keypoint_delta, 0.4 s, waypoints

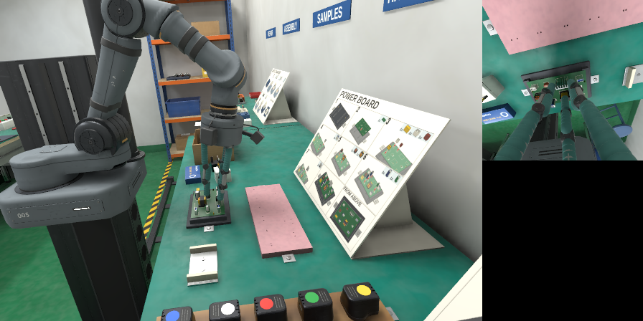R -89 336 661, -19 98 1, 57 11 -81, 31. Base. Camera 396, -3 36 93, 100 7 0

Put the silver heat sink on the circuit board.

R496499498510503497503501507 B500500500
